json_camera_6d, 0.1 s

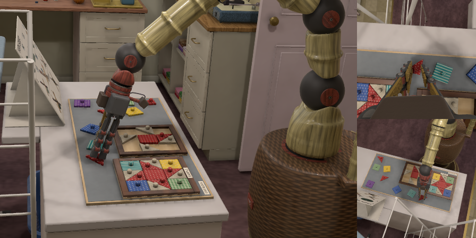R -228 85 1684, -35 89 28, -33 -40 86, 26. Camera 795, 8 -92 -39
{"arm": {"position": [-0.228, 0.085, 1.684], "rotation": [-0.874, -0.210, -0.439, -0.334, -0.396, 0.855], "gripper": 0.026}}

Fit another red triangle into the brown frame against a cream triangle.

{"arm": {"position": [-0.228, 0.085, 1.684], "rotation": [-0.873, -0.211, -0.440, -0.335, -0.396, 0.855], "gripper": 0.008}}
